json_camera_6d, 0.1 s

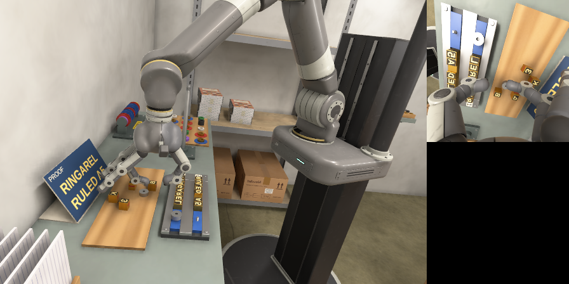R -148 107 696, -13 91 39, -96 -1 -28, 32, tips 0 -29 158, 30 124 157, 0 26 160, -30 125 157. Base. Camera 463, 13 -91 -39
{"arm": {"position": [-0.148, 0.107, 0.696], "rotation": [0.250, 0.412, -0.876, -0.960, -0.013, -0.280], "gripper": 0.032, "thumb": [0.000, -0.029, 0.158], "index": [0.030, 0.124, 0.157], "middle": [0.000, 0.026, 0.160], "ring": [-0.030, 0.125, 0.157]}, "base": [0.000, 0.000, 0.000]}

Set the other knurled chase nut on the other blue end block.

{"arm": {"position": [-0.158, 0.101, 0.705], "rotation": [-0.163, 0.376, -0.912, -0.978, -0.180, 0.101], "gripper": 0.032, "thumb": [0.000, -0.029, 0.158], "index": [0.030, 0.124, 0.157], "middle": [0.000, 0.026, 0.160], "ring": [-0.030, 0.125, 0.157]}, "base": [0.000, 0.000, 0.000]}
